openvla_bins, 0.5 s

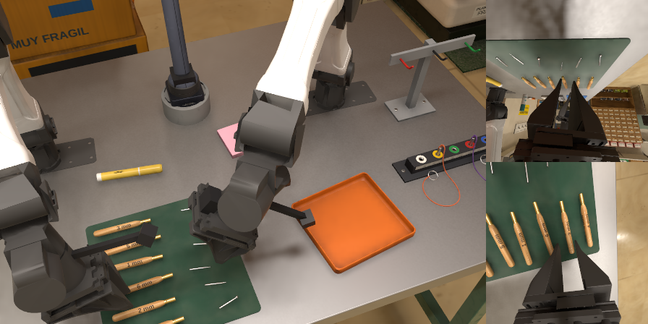R -178 203 781, 29 69 66, 31 58 -75, 26. L -33 143 812, -57 62 54, 11 70 -70, 19. Camera 767, -1 -65 -76

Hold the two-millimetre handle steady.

129 133 131 129 127 128 89 128 129 128 127 128 128 63
